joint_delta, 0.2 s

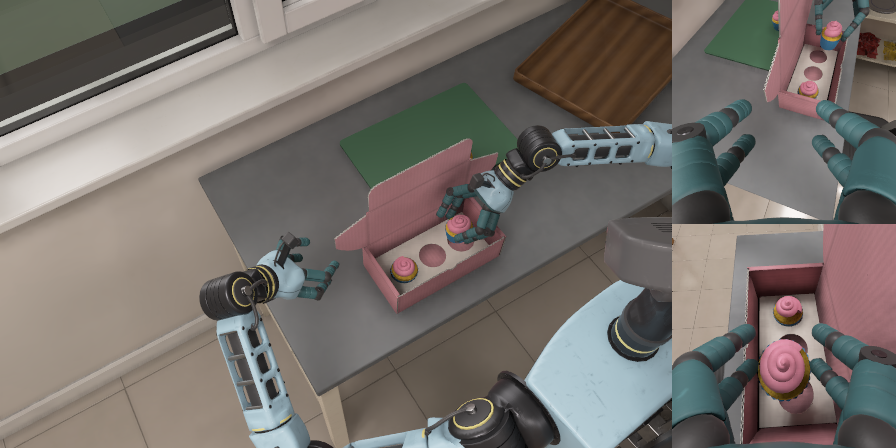R joints 69 57 -72 119 -80 51 -118, 437 -43 923, 11 73 -67, 99 -16 0, 48, tips 19 -32 131, 19 32 131, -19 33 131, -19 -33 131. L joints 43 59 -16 95 -68 91 -140, 493 256 1021, 16 -76 -63, -98 -21 0, 55, tips 19 36 131, 19 -36 131, -19 -36 131, -19 36 131. Torso joints 615. Base. Camera 4 474 2031, 45 -25 -86, -58 -82 -6

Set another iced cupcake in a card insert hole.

R514407489441477511504501t500499500i500500500m500494500r500507499 L498501501502501499500500t500500500i500500500m500500500r500501500 B500500500
